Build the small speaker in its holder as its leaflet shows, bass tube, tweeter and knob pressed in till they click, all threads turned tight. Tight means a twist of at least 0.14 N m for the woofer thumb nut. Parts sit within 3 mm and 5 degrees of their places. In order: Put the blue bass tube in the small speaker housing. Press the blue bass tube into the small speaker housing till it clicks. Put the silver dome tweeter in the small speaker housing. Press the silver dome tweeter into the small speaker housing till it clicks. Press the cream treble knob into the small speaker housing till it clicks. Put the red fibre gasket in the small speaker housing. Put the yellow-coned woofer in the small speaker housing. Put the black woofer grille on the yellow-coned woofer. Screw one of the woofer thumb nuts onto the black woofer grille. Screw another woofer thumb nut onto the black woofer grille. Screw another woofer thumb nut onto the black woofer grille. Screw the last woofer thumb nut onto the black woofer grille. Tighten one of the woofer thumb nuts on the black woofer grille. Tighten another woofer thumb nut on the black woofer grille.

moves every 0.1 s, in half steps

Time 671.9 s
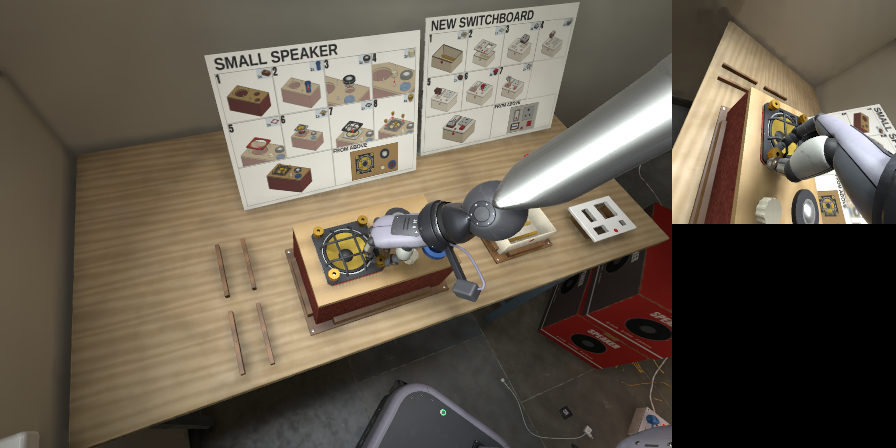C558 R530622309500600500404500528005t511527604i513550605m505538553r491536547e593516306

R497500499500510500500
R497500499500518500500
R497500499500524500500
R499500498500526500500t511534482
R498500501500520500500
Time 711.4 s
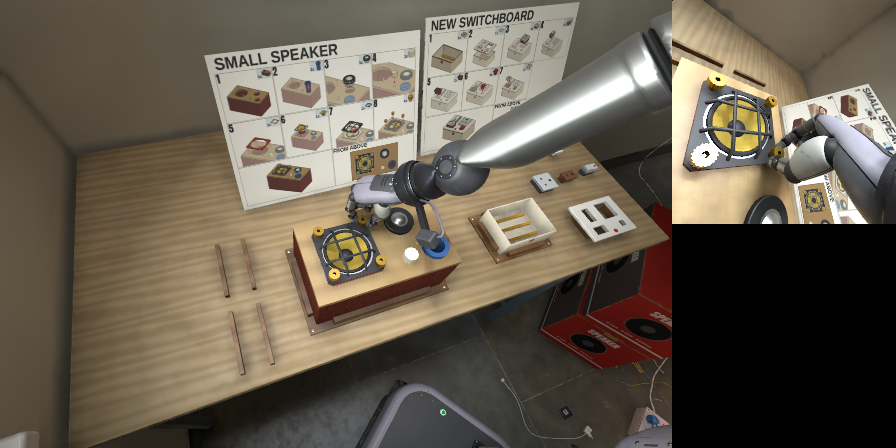C558 R523623328500600500408500538004t512528604i514551605m505538553r492537547e589520309

R499498498502510499500
R499498498502516499500
Ri510462474
R499498498500508500500
hold
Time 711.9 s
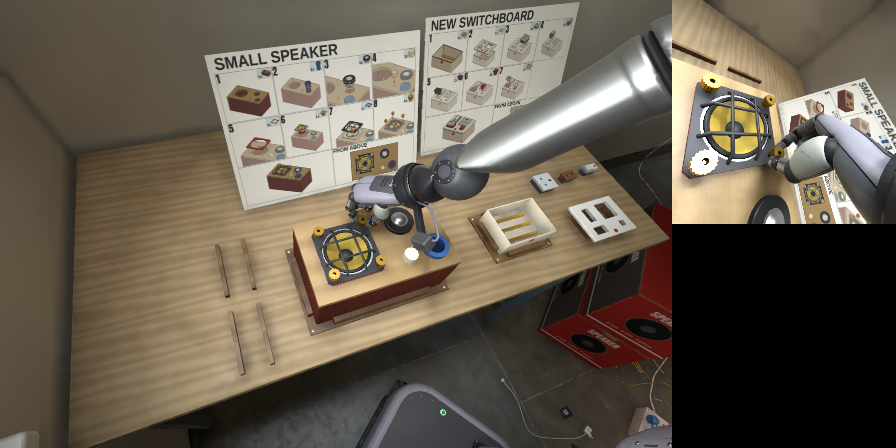C558 R523623328500600501410500544004t512528604i513551605m505538553r492537547e587519307

hold
R499498498500502500500t509533482i507469483
Rt503512496i502488496
Rt498499500i500501500
Rt498498500i500503500
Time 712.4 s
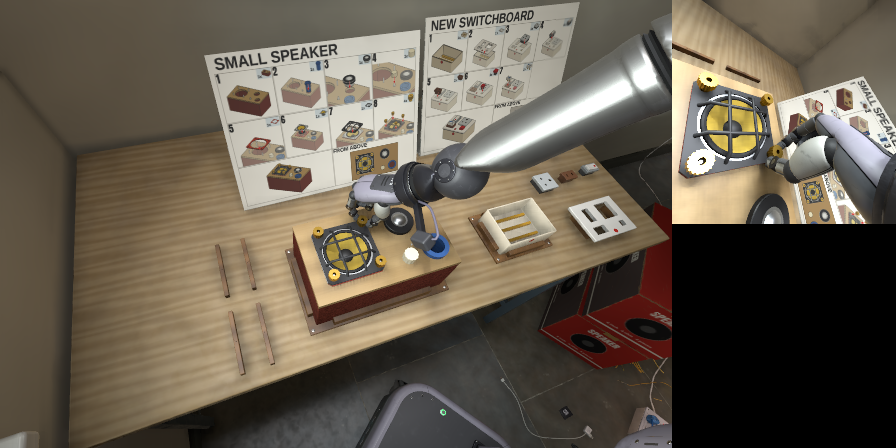C558 R523623329500600501411499545007t513526604i513552605m505538553r492537547e587519307

Rt499497500i500503500
Ri500503500
hold
Ri500499500
Rt500498500i500499500m500499503r500499502
Ri500500501m500499506r500498505
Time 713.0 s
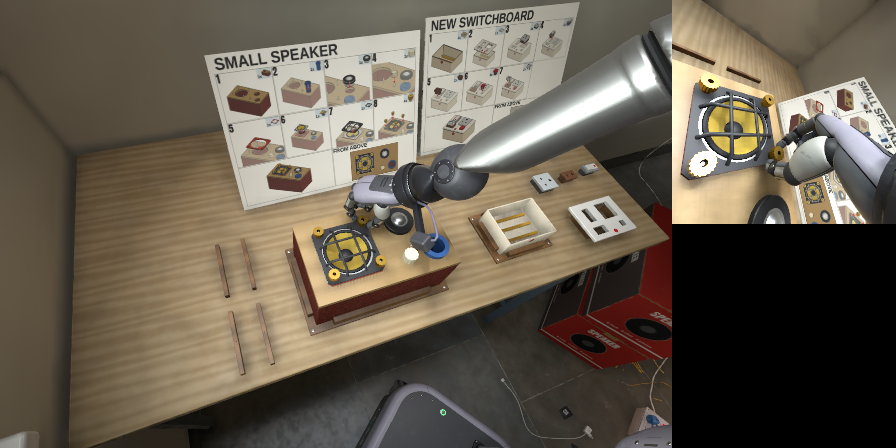C558 R523623328500600501411500545010t512523604i513555605m505537554r492536548e587519307

Ri500501500r500498506
Rm500500503r500498505
Rm500500502r500499504
Rt500504500i500496500m500500504r500500503
hold
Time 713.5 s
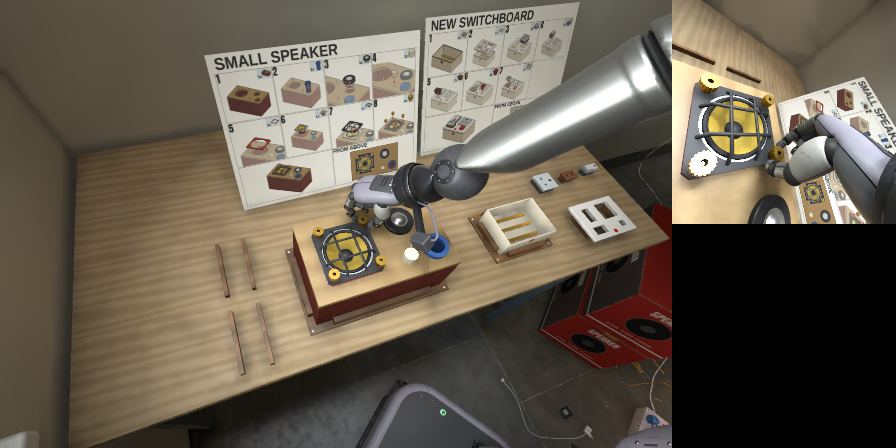C558 R523623328500600501411500545009t512524604i513554605m505536561r492534555e587519307

hold
Rt500503501i499500500
Rt502515495i503484494m500500499r500500499
Rt504528488i506471486m500500497r500500497
Rt503524489i505475488
Rt504525489i505474487m500500497
Rt504529486i506471484m500500497r500500498
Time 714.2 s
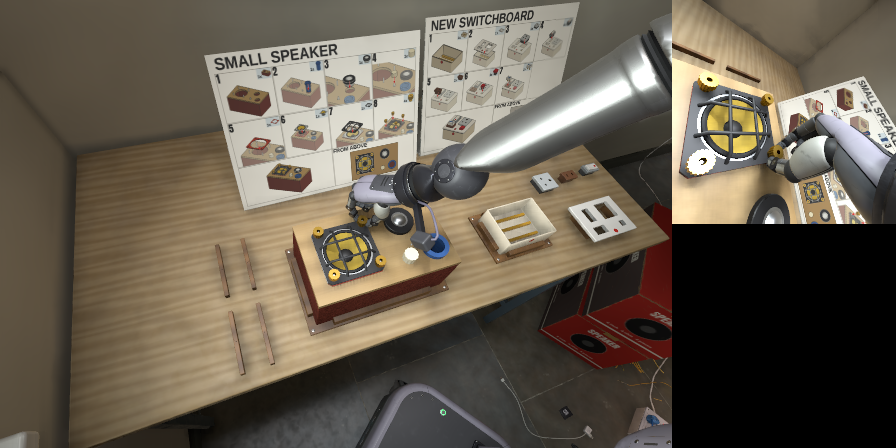C558 R523623329500600501411500545004t512528604i513551605m506536559r492534553e587519307

Rt505531484i507469482r500500498
Rt506534481i508466479m500500497r500500498
Rt507538477i509463475r500500498
Rt505531483i507469482
Rt501511496i502488496m500500501r500500501
Rt500499500i500501500
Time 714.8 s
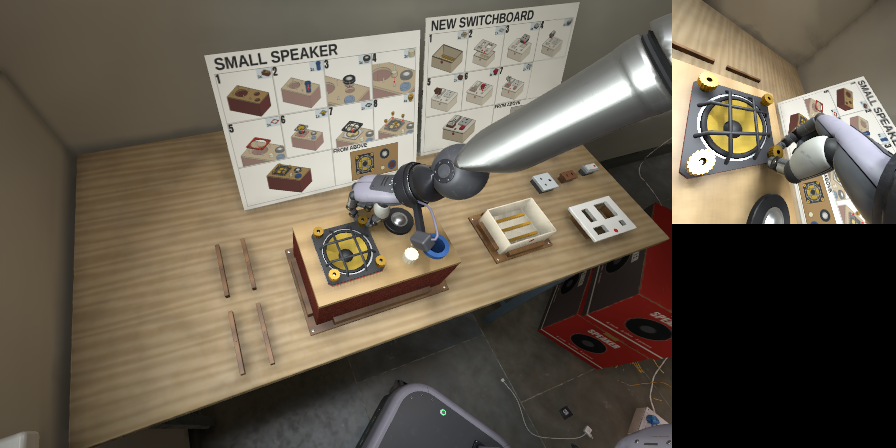C558 R523623329500600501411500545004t512527604i513551605m506537556r492534550e587519307

Rt500498500i500502500
Rt500497500i500503500
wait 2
Rt501498500m500500501
R499498498500498500500m500500502r500500502
R499498498500488500500i500501500r500500503
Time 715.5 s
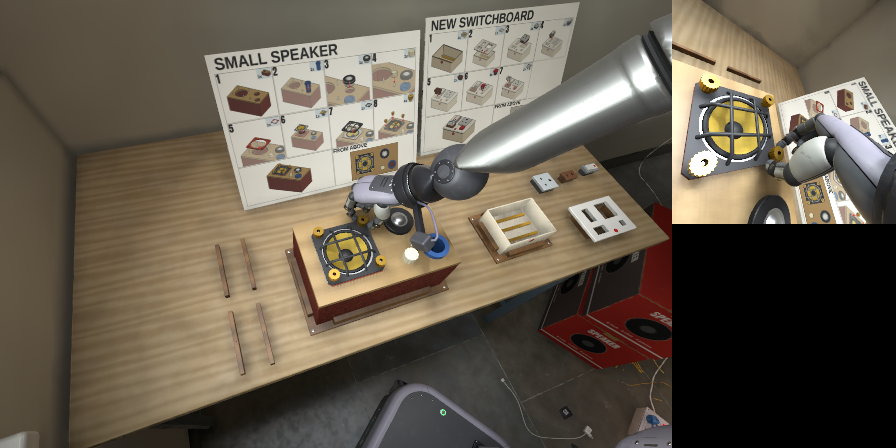C558 R523623328500600500410500544011t512523604i513555605m506537558r492534552e587519307

R499498498500480500500m500500502r500500503
R499498498500480500500i500501500r500500502
Rm500500502r500500502
Rt500500501
Rm500500502
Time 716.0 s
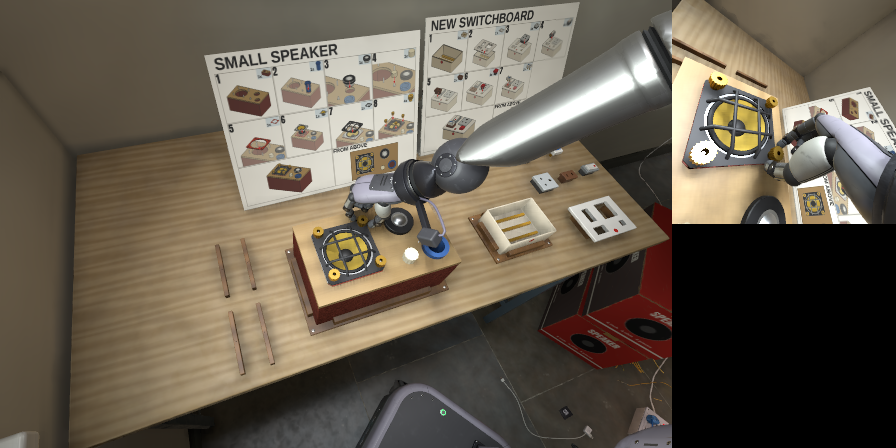C558 R523623328500600500406500535012t512522604i513556605m506536560r492534556e590520310

hold
Rm499500502
Rt500506500i500496500
hold
Rt500506500i500496500
Rt500500499i500496500
Rt501510497i501492498
Rt503528488i504475489m500500498r500500498
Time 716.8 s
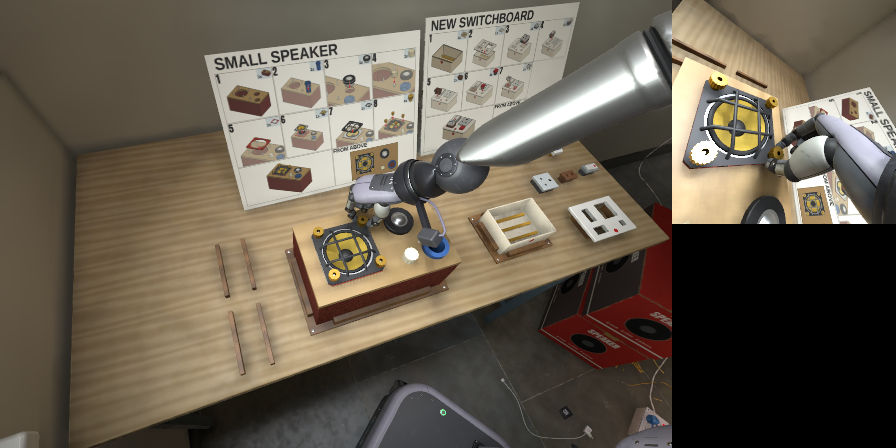C558 R523623328500600500406500535006t512526605i513552605m505536562r492534556e590520310

Rt506541476i508464476m501500497
Rt508544471i509462471r500500497
Ri508461471m500500497
Ri509462472m500500497r500500498
Rr500500498
Rm500500497r500500498
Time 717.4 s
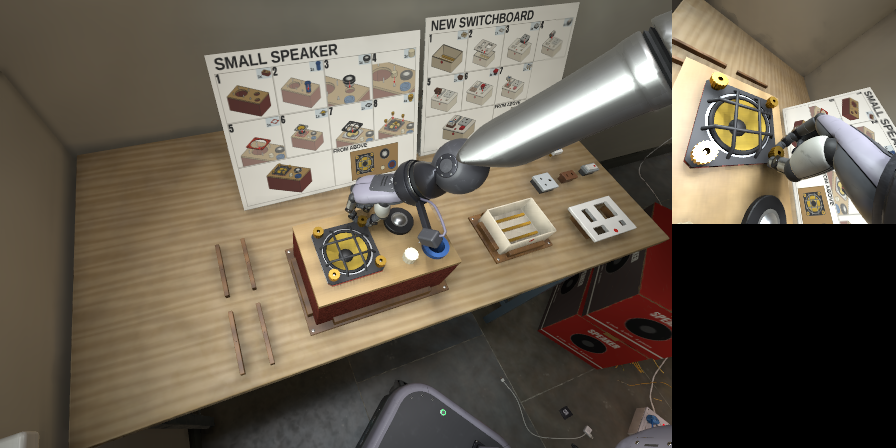C558 R523623328500600500406500535003t511528604i513551605m506536557r492534551e590520310

hold
Rm500500497r500500498
R497498499500502500500
R497498499500508500500
R497498499500516500500m500501499r500501498
R497498499500522500500
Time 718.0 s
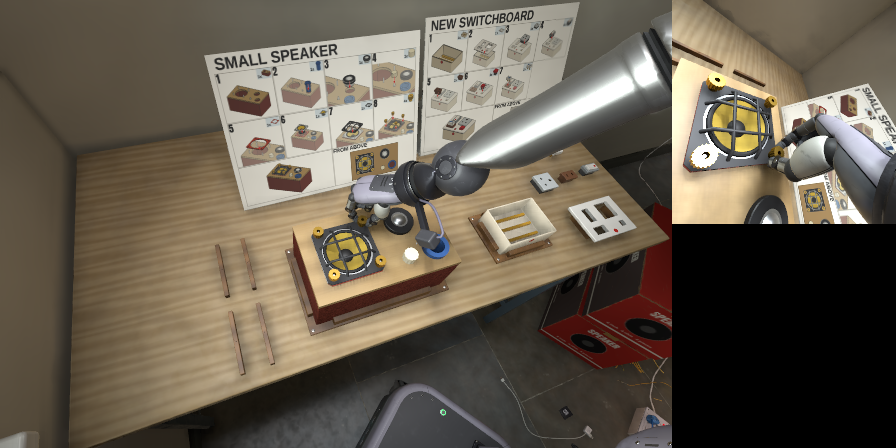C558 R523623328500600500408500540003t510528604i513551605m506537553r492535548e589520309

R499498498502522499500
R500498500502516499500
Rt511542472r500501499
hold
R500496500500502500500
hold
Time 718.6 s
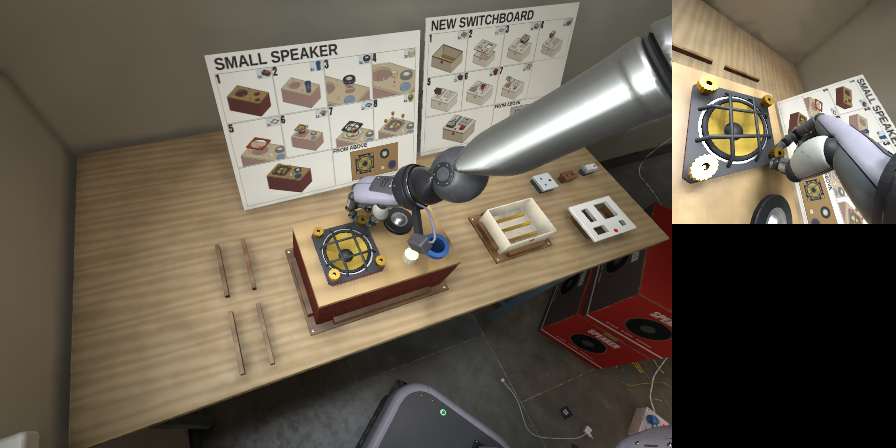C558 R523623328500600500412500548003t509529604i514551605m506537553r492536547e586519305

hold
R498498501500506500500t512542471
R498498501500512500500
R500498500500518500500
R500498500500518500500
Rt513542471e491496486
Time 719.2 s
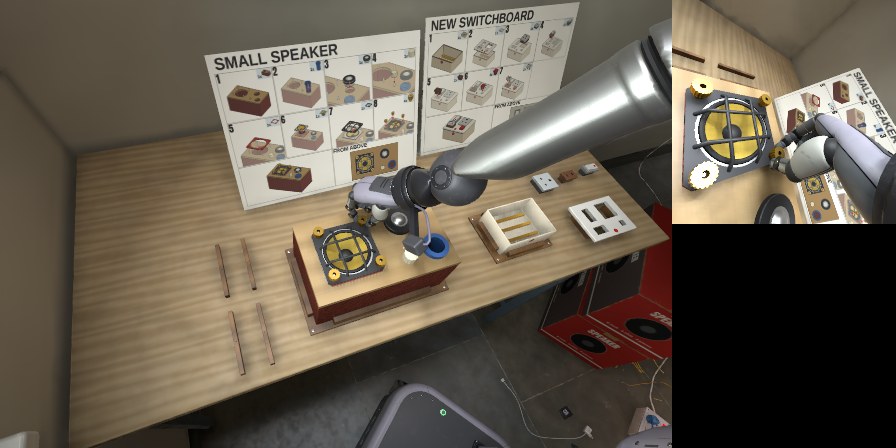C558 R523623328500600500416500554003t508529604i514551605m506537553r492536547e584518303

hold
R500496500502504499500
Rt515542471
hold
hold
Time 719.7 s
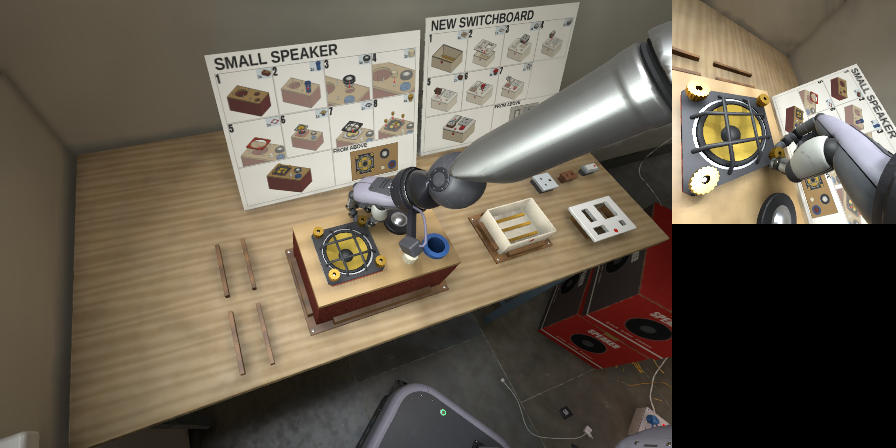C558 R523623328500600500418500557003t508529604i514551605m506537553r492536547e583518301

R500498500500508500500
R500498500500514500500
R500498500500514500500
hold
Rt514542471i510462473
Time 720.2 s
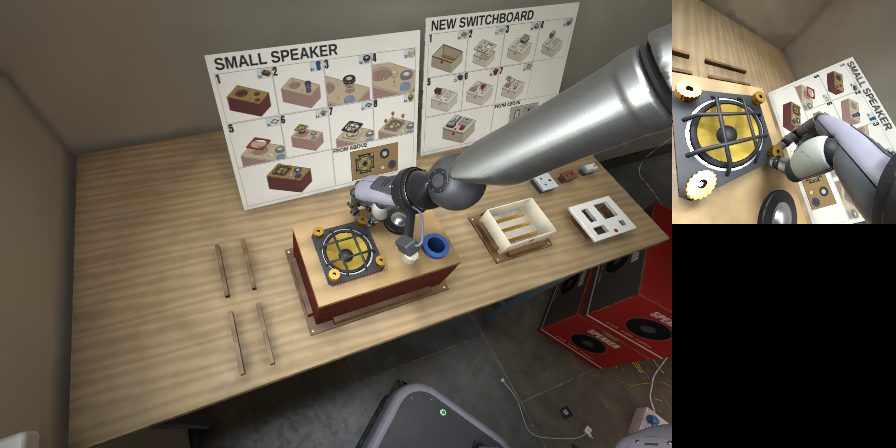C558 R523623329500600500422500562002t510529604i513551605m506537553r492536547e581517299

R495496493
hold
hold
R499498496
hold
hold
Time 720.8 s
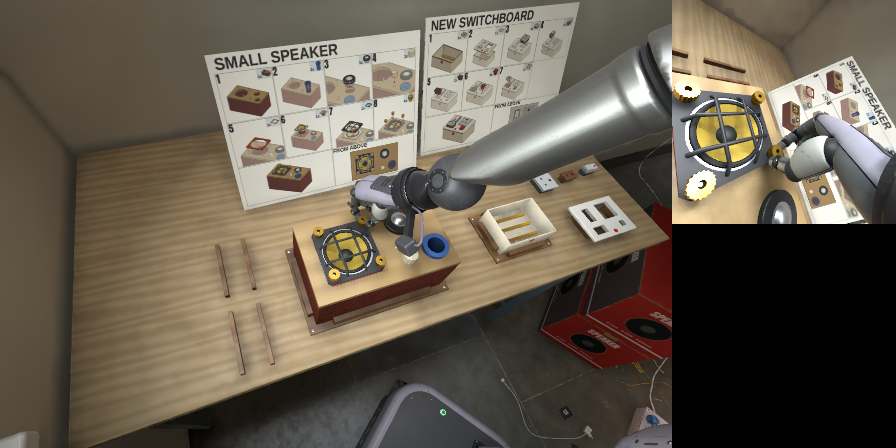C558 R524623329500600500422500562003t511529604i513551604m506537553r492536547e581517299

hold
Rt509528486i505475487
Rt502505499i501495499
Rt500499500i500501500
Rt500498500i500502500
Rt501498499i500503499
R499500498t501498500i500503500
